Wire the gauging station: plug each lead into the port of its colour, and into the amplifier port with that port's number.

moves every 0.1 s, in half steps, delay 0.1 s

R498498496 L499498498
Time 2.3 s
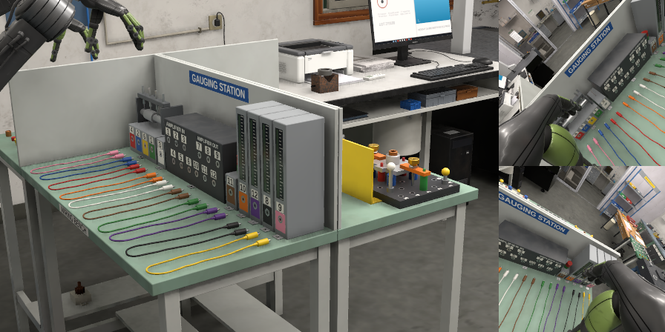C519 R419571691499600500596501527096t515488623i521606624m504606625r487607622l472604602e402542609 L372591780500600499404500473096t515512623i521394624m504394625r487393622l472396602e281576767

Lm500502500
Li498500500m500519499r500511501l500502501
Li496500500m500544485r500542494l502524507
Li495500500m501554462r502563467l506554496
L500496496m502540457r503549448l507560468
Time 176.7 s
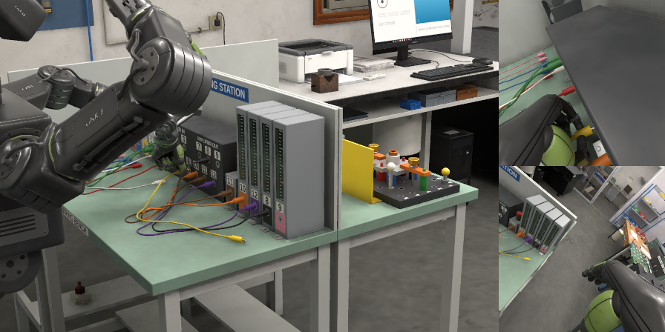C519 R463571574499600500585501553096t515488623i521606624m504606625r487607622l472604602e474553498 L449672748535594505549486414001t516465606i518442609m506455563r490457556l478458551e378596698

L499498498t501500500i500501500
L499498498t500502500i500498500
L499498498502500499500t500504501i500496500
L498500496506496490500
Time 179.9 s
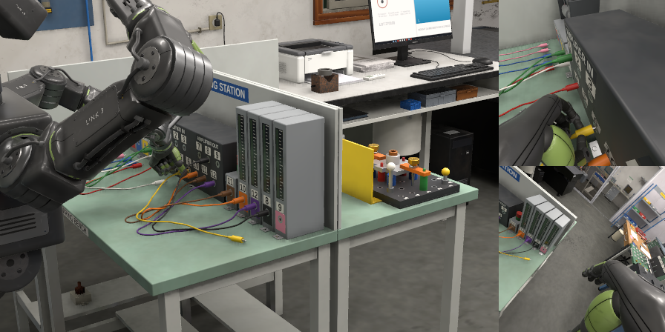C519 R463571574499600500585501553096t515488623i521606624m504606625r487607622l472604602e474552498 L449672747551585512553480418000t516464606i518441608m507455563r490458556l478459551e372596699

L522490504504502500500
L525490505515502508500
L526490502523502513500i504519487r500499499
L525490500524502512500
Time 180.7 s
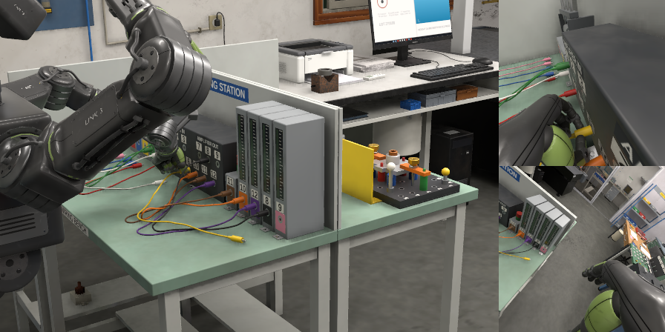C519 R463571574499600500585501553096t515488623i521606624m504606625r487607622l472604602e474552498 L450672748543587524554497416000t515463605i518441609m507455563r490457556l478459551e378597698

L518494500490502490500
L518494500490502490500
hold
hold
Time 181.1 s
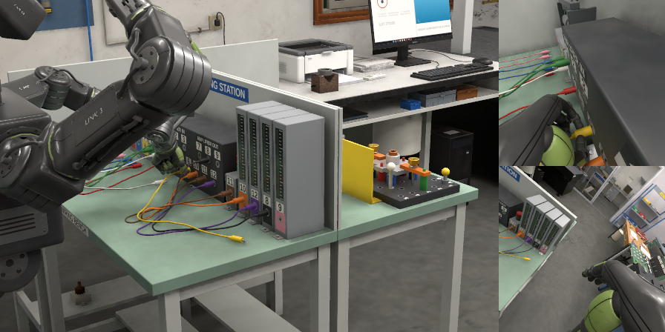C519 R463570574499600500585501553096t515488623i521606624m504606625r487607622l472604602e474552498 L450672748547586518554487417001t515464605i518441608m507455563r490457556l478459551e376597698

L509496500500502500500t504486492i503515491
L502498499500500500500t501495498i501506498
L499498498t500501500i500499500
L498496496t500503500i500497500
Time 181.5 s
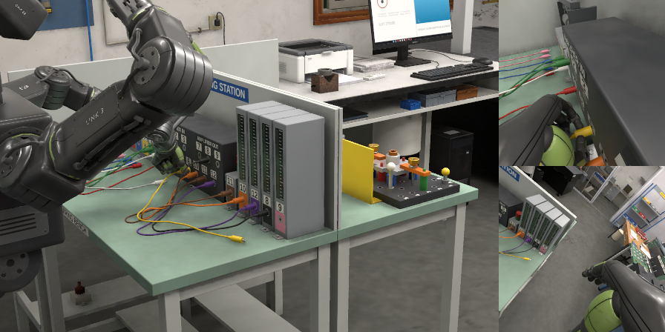C519 R464571574499600500585501553096t515488623i521606624m504606625r487607622l472604602e474552498 L450672748547586518555487417001t515464605i518441609m507455563r490457556l478459551e375597698

L491486491501502502500t500504501i500497500
L475474484t500502500
L450472483505504502500
L428482489509506504500t502500500i500499499m500501505r500502504l500500503
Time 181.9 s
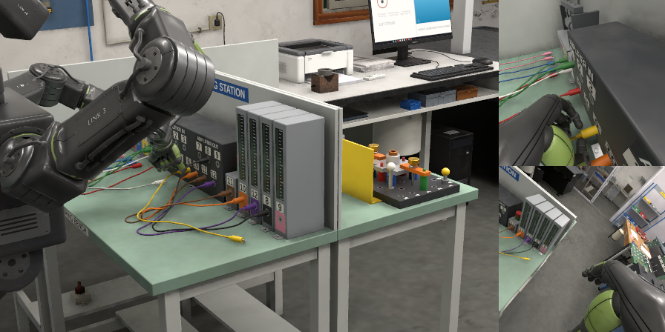C519 R464571575499600500585501553096t515488623i521606624m504606625r487607622l472604602e474552498 L448670747547587518554488417006t514468606i518438609m507455563r490457556l478459551e371595699

L417504497510508506500m500501506l500501503
L416522504510508506500t502501501m500500506r500502507l501502506
L430526506509506504500m500500506r500500504l501501503
L449520502506504503500t501501500m500500505r500500504l500500503
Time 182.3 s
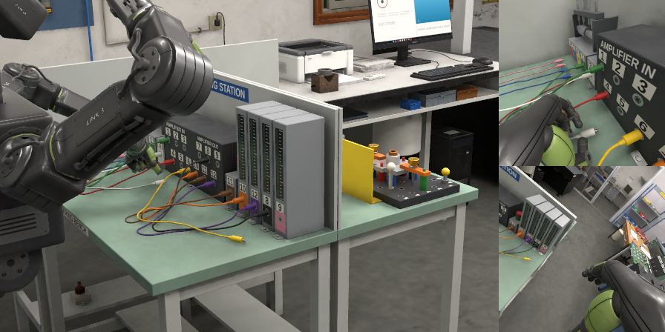C519 R463571574499600500585501553096t515488623i521606624m504606625r487607622l472604602e474552498 L429671747544587523550497413007t516468606i518437608m507456569r490459562l478460556e355595700

L472510499504502503500m500500504l500500502
Lr500500502
Lr500500502
Ll500500501
L503498501r500501501
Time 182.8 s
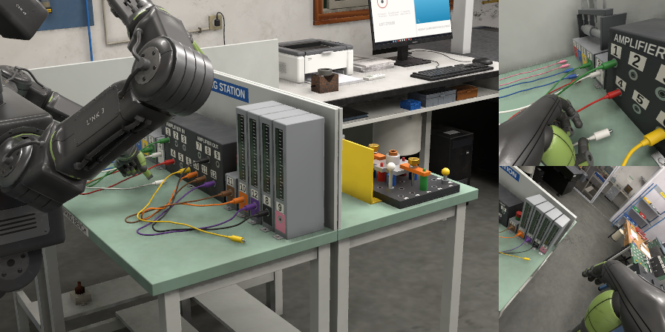C519 R464571574499600500585501553096t515488623i521606624m504606625r487607622l472604602e474552498 L424673747543587524548500412007t517469606i518437608m507456574r490459565l478460558e350596700

L516506509503504501500
L532516517503506501500l501501501
L532522517503504501500
L522522511503502501500
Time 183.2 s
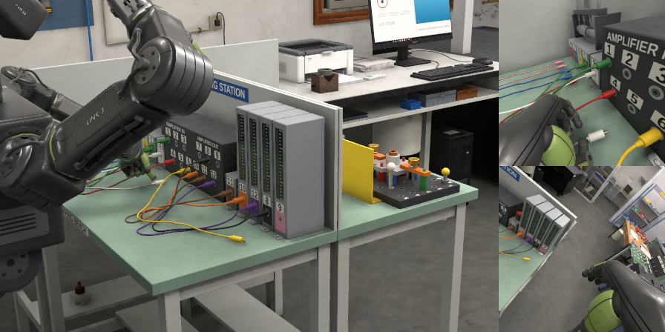C519 R463571574499600500585501553096t515488623i521606624m504606625r487607622l472604602e474552498 L428675750544587524546501411007t517469606i518437608m507456574r490460566l478461559e354597700

L512522505
L503522501
L499514498
L499502498
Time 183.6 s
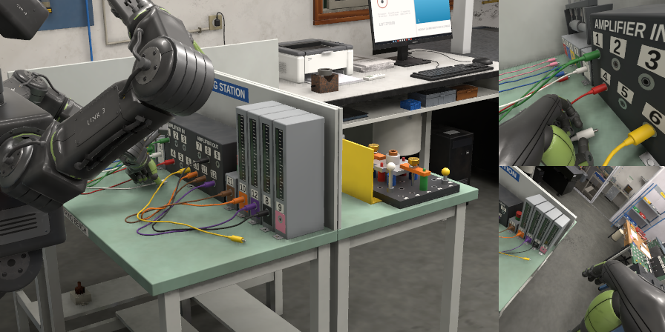C519 R464571574499600500585501553096t515488623i521606624m504606625r487607622l472604602e474552498 L431681752543587524545502411007t517469606i518437608m507456574r490460566l479461560e359600700

hold
Li499501500
Lt500495500i500505500
L502498499
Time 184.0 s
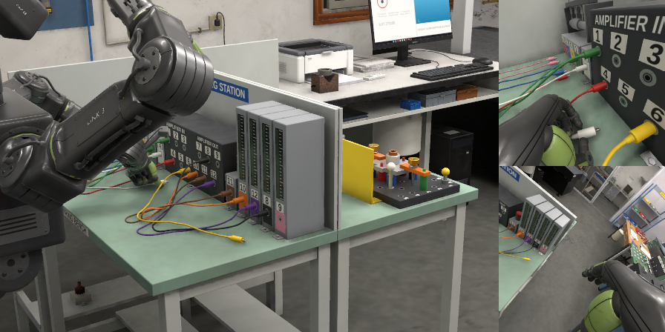C519 R464571574499600500585501553096t515488623i521606624m504606625r487607622l472604602e474552498 L431681752544587525546502411007t517469606i518437608m507456574r490460566l479461560e360600700

L503498501i500505500
Lt500500499i500502499
Lt501495497i501507496m500500498r500499498l500500498
L501490497t502489494i503512493m500500497r500500497
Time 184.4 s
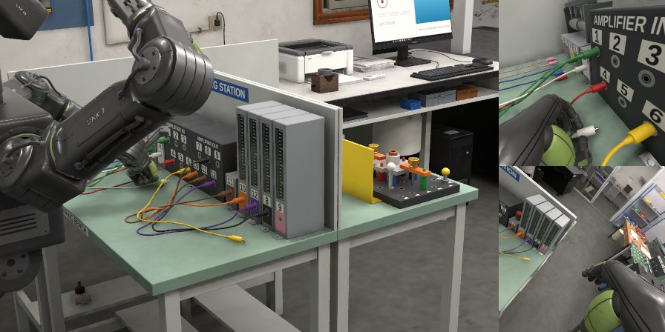C519 R464571574499600500585501553096t515488623i521606624m504606625r487607622l472604602e474552498 L431681752543587525546502411003t517466606i518441608m507456574r490460566l479461560e360600700

L498478496t502488494i503513493m500500497r500500497l501500497
L495458496500498500500t501488494m500500497r500500497
L494442492498496501500t501487493m500500497r500500497l501499497
L502426490498494501500i494510494m500500497r500500497
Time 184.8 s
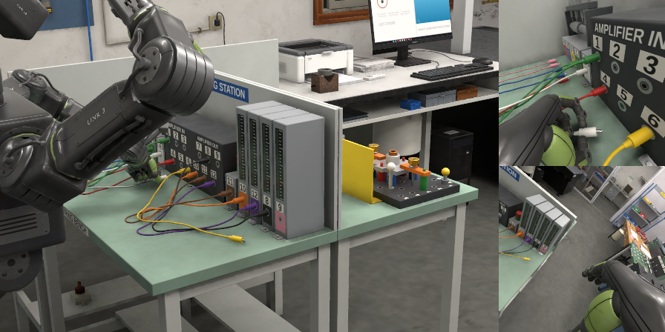C519 R464571575499600500585501553096t515488623i521606624m504606625r487607622l472604602e474552498 L431677752543587525546502411001t516465606i527443607m507456570r490460563l479461557e358598700

L511414487498494501500t504491495i493505497m500500497r500500497l500500498
L528416485496494502500t503493496m500500497r500500497l500500498
L540428485496492502500t502496498i498506497m500500497l500500498
L544462497497492504500t501495498i500507496m500500497r499499498l500499498
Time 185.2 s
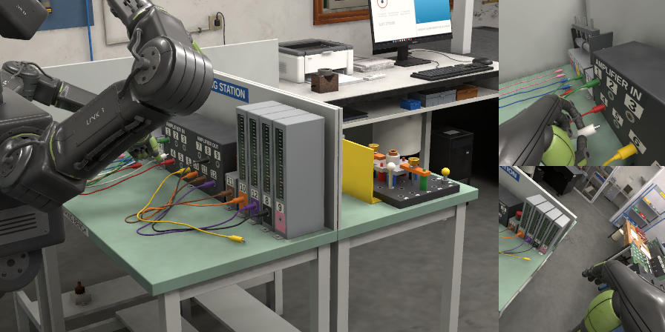C519 R463571574499600500585501553096t515488623i521606624m504606625r487607622l472604602e474552498 L433661749542588525550501413001t516465606i520442608m507456566r491460559l479461554e356592700

L540494508
L524504510500498500500t500495497m500499498l500499499
L506500503r500499499l500499499
hold
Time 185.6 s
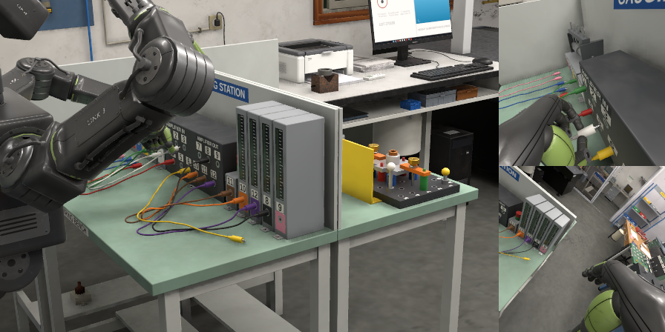C519 R464571574499600500585501553096t515488623i521606624m504606625r487607622l472604602e474552498 L442657750539589525553500415002t516465606i518442608m507456563r490459557l479459552e365591700

hold
Lt500495498r500499499
hold
L502498499497498504500
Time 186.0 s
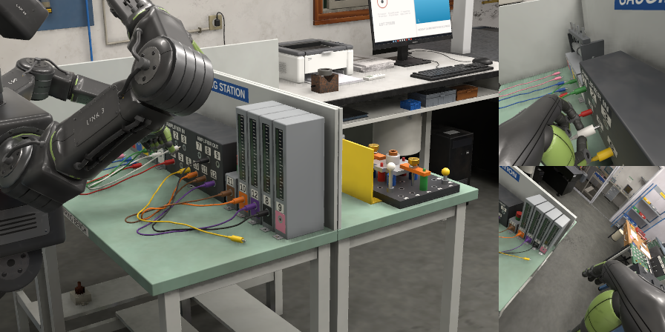C519 R463571574499600500585501553096t515488623i521606624m504606625r487607622l472604602e474552498 L441657750540588525553500415002t516465606i518442608m507455562r490459557l478459551e365591700

L504496503493496513500
L507494505488496520500
L509494504486496521500
L508496502489496517500
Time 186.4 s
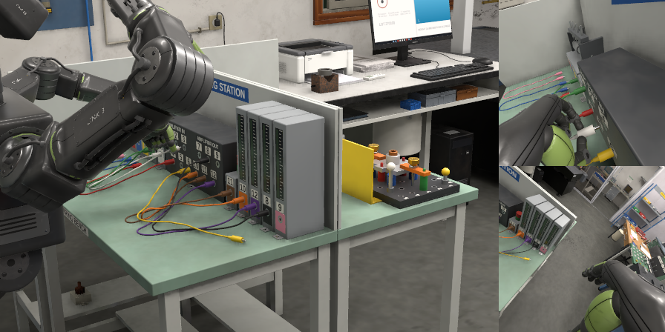C519 R464571574499600500585501553096t515488623i521606624m504606625r487607622l472604602e474552498 L442657751534592522555500416002t516465606i518442608m507455562r490458556l478459551e370591699

L508496502
L509496504499498503500
L509496504
L508496502t500494498i501508495r499499500
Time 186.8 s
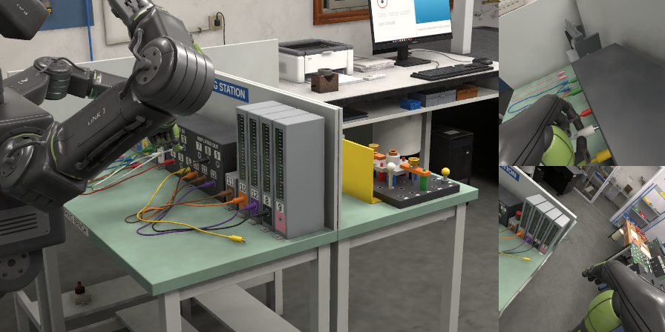C519 R464571574499600500585501553096t515488623i521606624m504606625r487607622l472604602e474552498 L444657752524596516557500417002t515465606i518442608m507455562r490458556l478459551e377591698

Lt501493497i502510494
Lt501492497i502511493
Lt502491496i503512492
Lt502489495i503514491
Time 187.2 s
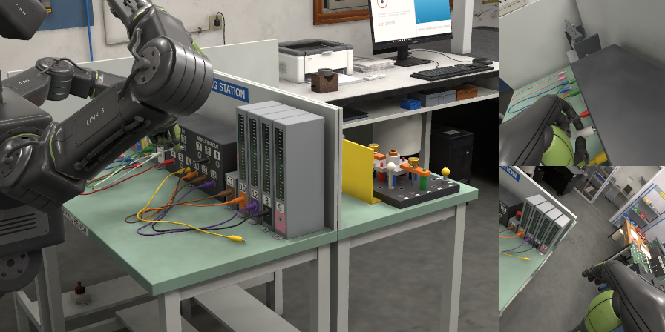C519 R464571574499600500585501553096t515488623i521606624m504606625r487607622l472604602e474552498 L444657752523596517557500418002t513465606i518442608m507455562r489457556l478459551e378591697

L506496499i503514490
L511496499500502500500i501513491
L515496499t502489495
L517496498
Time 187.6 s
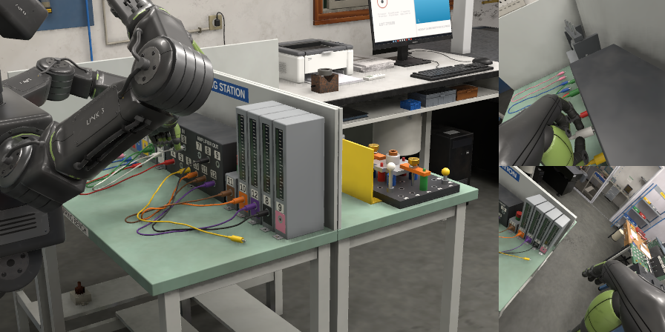C519 R463571574499600500585501553096t515488623i521606624m504606625r487607622l472604602e474552498 L444657753523596516557501418001t512465605i519442608m507455562r489457556l478459551e379591697

L517496498
L514494497
Lt504491497
hold
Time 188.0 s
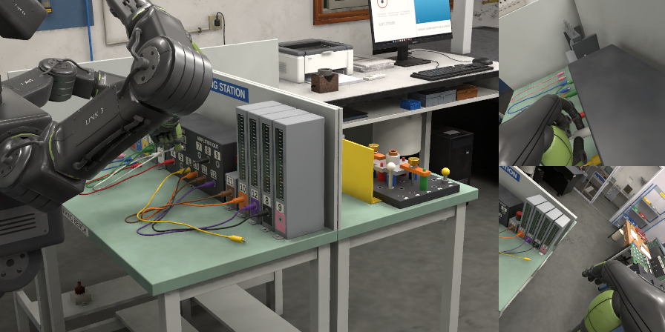C519 R463571574499600500585501553096t515488623i521606624m504606625r487607622l472604602e474552498 L445657753523596516557501418000t511464605i520442608m507455562r489457556l478459551e380592697

hold
L505496497500500500500t502495499i500507496
L502498499t500500499i500501500
L500498500t500502500i500498500
Lt500504500i500497500
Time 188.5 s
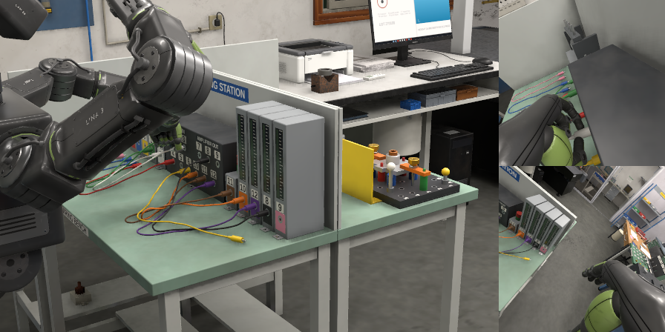C519 R463571574499600500585501553096t515488623i521606624m504606625r487607622l472604602e474552498 L445657753523596516557500418001t510464605i519442608m507455562r489457556l478459551e380592697

L498498496505502493500
L494500494510504485500t500501500i500498500
L492500493512504480500
L493502495513506477500
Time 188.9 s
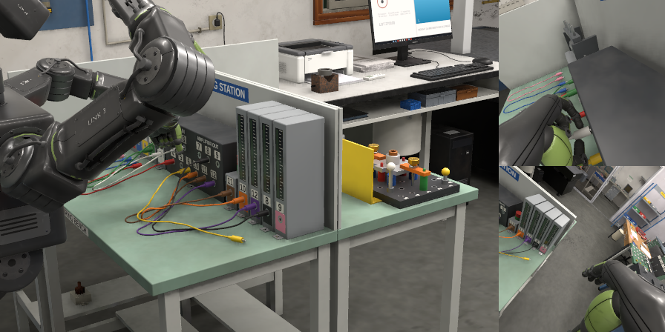C519 R464571574499600500585501553096t515488623i521606624m504606625r487607622l472604602e474552498 L446658753528594519556501417007t510468605i519439608m507455562r489457556l478459551e376591698

L493502495512504480500t503500501i500499500m500501504r500501502l500500502
L495502496509504486500t505501501i499499500m500502507r500502506l500501503
L500498496505502493500t505501501m500501508r500501505l501502506
Lt504501501m500500506
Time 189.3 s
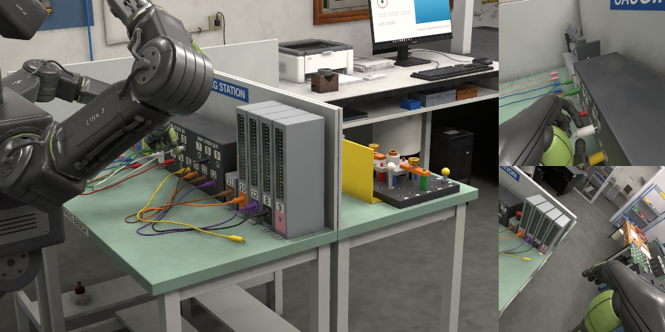C519 R464571574499600500585501553096t515488623i521606624m504606625r487607622l472604602e474552498 L445658753541587526554500416006t513468606i519437608m507456566r490459559l478459553e369592700

Lm500500504r500500502l500500503
Li499500499m499500503r500500502l500500502
L497498499t501495500i500506500r500501504l500500502
L498498501i500505500m500500501
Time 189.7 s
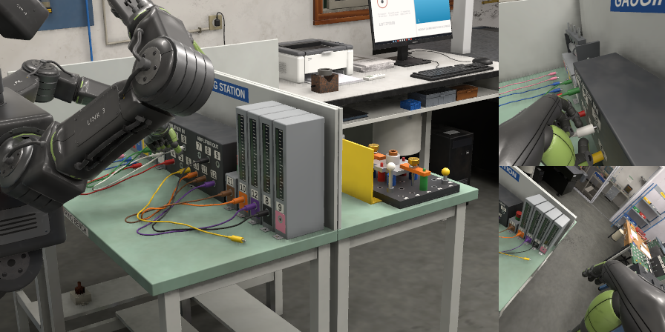C519 R464571574499600500585501553096t515488623i521606624m504606625r487607622l472604602e474552498 L445658752542587527553500415007t517469607i518437608m507457573r490459563l478460558e368593700

L497498504i500505500l501500501
Lt500500498i500502498
Lt501494496i502507496m500500498r500500498l501500498
Lt502489494i503511493m500500497r500500497
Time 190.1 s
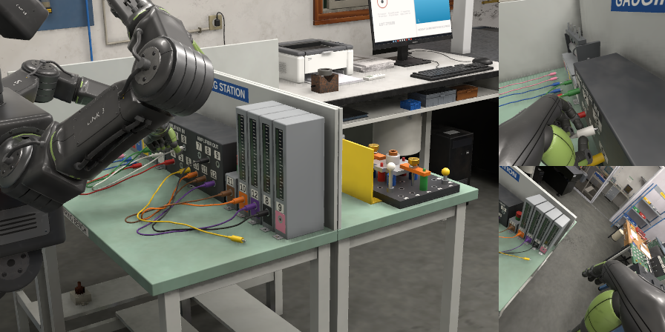C519 R464571574499600500585501553096t515488623i521606624m504606625r487607622l472604602e474552498 L444658753542587527553500416003t517466607i518441608m506457574r490460566l479461559e368593700

Lt502488494i502511493m500500497l501500497
Lt502488494i501512494m500500497r500500497
Lm500500497r500500497l501500498
Lm500500497l500500498
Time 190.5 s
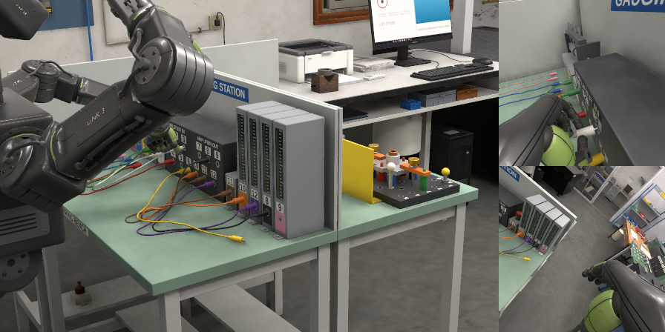C519 R464571574499600500585501553096t515488623i521606624m504606625r487607622l472604602e474552498 L445658753542587527553500415001t517465606i518442607m506457570r490460563l479461556e368593700

Lm500500497r500500497l500500498
Lt502485491i503513492m500500497l500500498
L503494496t503482489i504516490m500500497r500499497l500499498
L506490494t503481488i504517489l500499498
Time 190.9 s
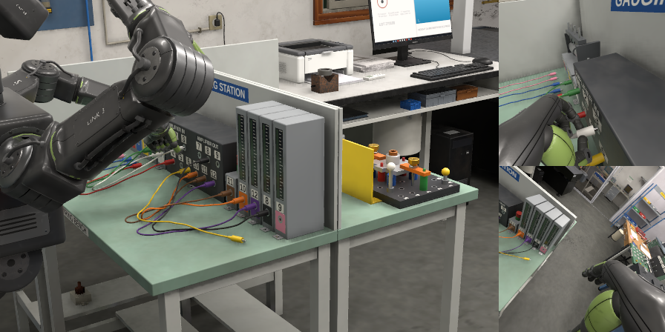C519 R464571574499600500585501553096t515488623i521606624m504606625r487607622l472604602e474552498 L445658753542587527553500415001t517465606i518443607m507457566r490460559l479460554e368593700

L511490494t503480488i504518489m500499498r500499498e510490497
L513490495499502498500r500499498l500499499
L514492497494502494500
L517492498488502490500
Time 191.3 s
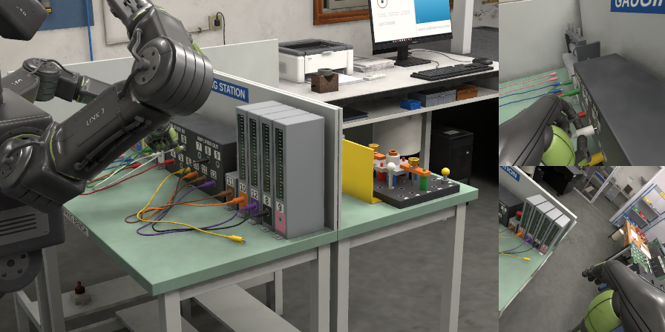C519 R463571575499600500585501553096t515488623i521606624m504606625r487607622l472604602e474552498 L445658753542587526554500416000t517464606i518442608m507456564r490459557l478459552e369592699

L518492500485502490500i504519488m500499499r500498499l500499499
L521492500491502491500
L525492500504502500500
L527492499516502509500
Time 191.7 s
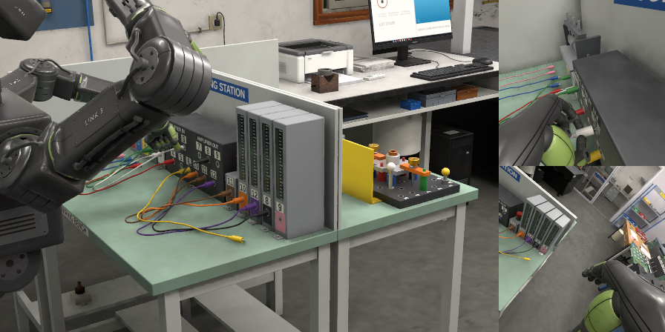C519 R463570574499600500585501553096t515488623i521606624m504606625r487607622l472604602e474552498 L445657753546586520554490416001t516464606i518442608m507455563r490457556l478458551e368592700

L527494499523502513500
L524494498523504513500
L519494497517502511500
L519494497512502505500
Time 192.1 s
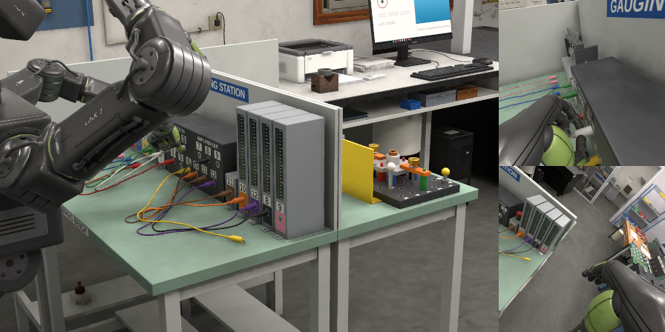C519 R463571574499600500585501553096t515488623i521606624m504606625r487607622l472604602e474553498 L447657754540587530554504416001t515464605i518442608m507455562r490457555l478458551e373592699

L517494498499504498500
L517494498489504492500
L517494498488502490500
L517494498489502492500
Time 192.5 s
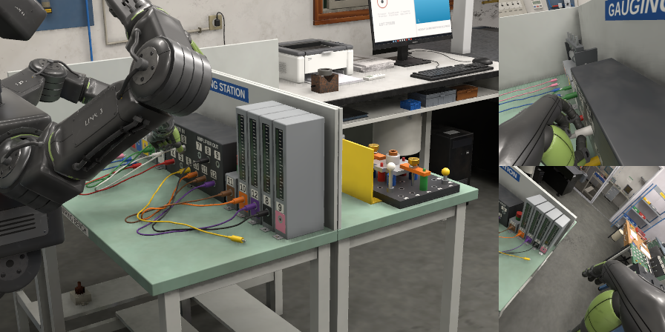C519 R463571574499600500585501553096t515488623i521606624m504606625r487607622l472604602e474552498 L447657754539587532554507416001t515464606i518442608m507455562r490457555l478458551e373592699

L517494498493504495500
hold
hold
L508496498500502500500t503486492i503515491
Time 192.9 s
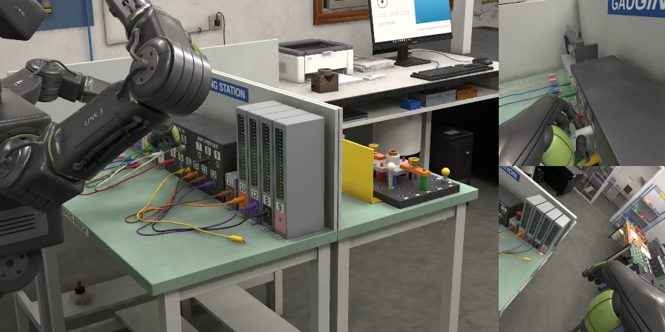C519 R463571574499600500585501553096t515488623i521606624m504606625r487607622l472604602e474552498 L447657753542587527554501416001t515464606i518442608m507455562r490457555l478458551e372592699

L499498498500500500500t501495498i501506498
L499498498t500501500i500499500
L499496498t499503501i499497500
L490484490t500503500i500496500
